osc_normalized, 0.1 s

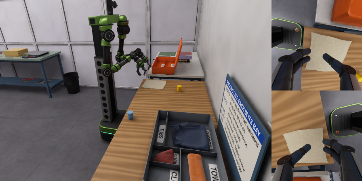R 380 -53 159, 14 2 -99, -99 10 -14, 31, tips 0 -24 145, 12 24 147, -12 24 146. L 381 133 159, 14 -2 -99, 98 12 14, 31, tips 0 25 146, 12 -24 147, -12 -24 147. Base. Camera 912 -1882 849, -29 86 -42, 95 30 -5

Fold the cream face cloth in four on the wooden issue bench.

[-0.002, 0.002, -0.073, 0.000, 0.000, 0.000, 0.51, 0.000, 0.000, 0.000, 0.000, 0.000, 0.000, 0.000, 0.000, 0.000, -0.002, 0.001, -0.073, 0.000, 0.000, 0.000, 0.49, 0.000, 0.000, 0.000, 0.000, 0.000, 0.000, 0.000, 0.000, 0.000, 0.000, 0.000, 0.000]
